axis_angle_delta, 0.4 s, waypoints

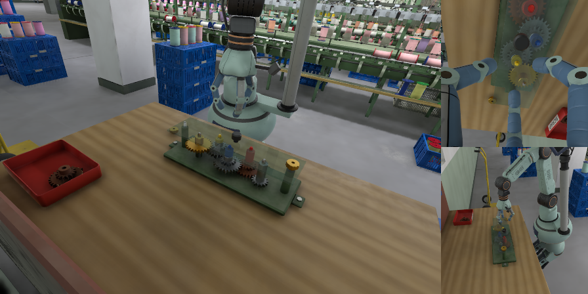R 323 177 192, 0 1 -100, 96 -30 0, 51, tips 0 -33 146, 29 17 146, -29 17 147. Base. Camera 841 449 446, -72 -42 -55, -54 84 8

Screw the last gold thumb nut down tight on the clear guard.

position: -0.7 -10.0 -1.0; rotation: -0.01 0.00 1.00 38.4; gripper: 5.2; thumb: 0.0 0.0 0.0; index: 0.0 0.0 0.0; middle: 0.1 0.0 0.0
base: 0.0 0.0 0.0
